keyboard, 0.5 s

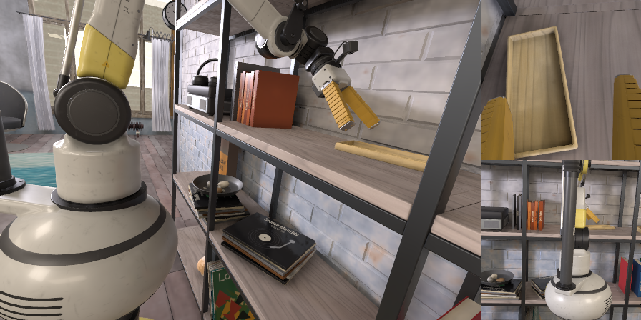R 289 53 550, 46 71 -54, -76 0 -65, 111. Camera 572, 3 28 96, 100 -10 0

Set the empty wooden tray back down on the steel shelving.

> a29 r13 s6
